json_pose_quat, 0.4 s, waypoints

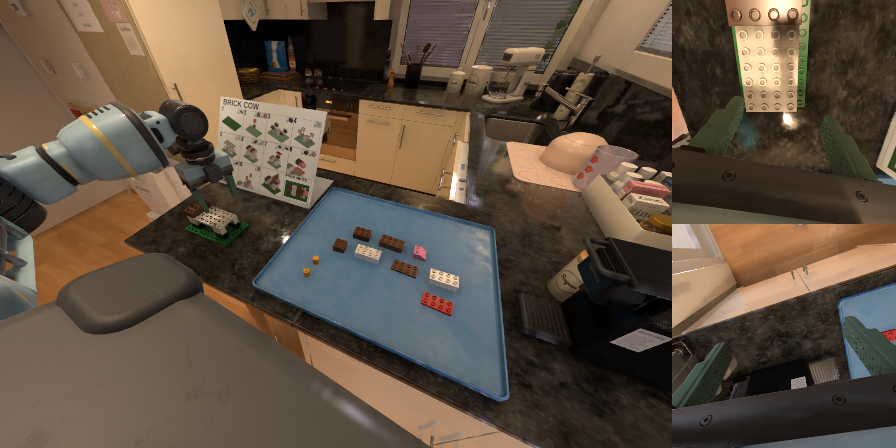R 289 -286 1169, 0 0 -100, 0 100 0, 110. L 418 556 1018, 0 0 -100, 99 -15 0, 75. Base. Head 30 43. Camera 150 41 1386, 64 36 -68, 49 -87 0
{"right": {"position": [0.289, -0.286, 1.169], "rotation": [0.001, 0.000, 1.000, 0.000], "gripper": 0.110}, "left": {"position": [0.418, 0.556, 1.018], "rotation": [0.002, 0.760, 0.650, 0.000], "gripper": 0.075}, "base": [0.000, 0.000, 0.000], "head": [0.518, 0.750]}

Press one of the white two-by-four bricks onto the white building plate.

{"right": {"position": [0.289, -0.286, 1.168]}, "left": {"position": [0.459, 0.395, 1.008], "rotation": [0.002, 0.896, 0.444, -0.001]}}
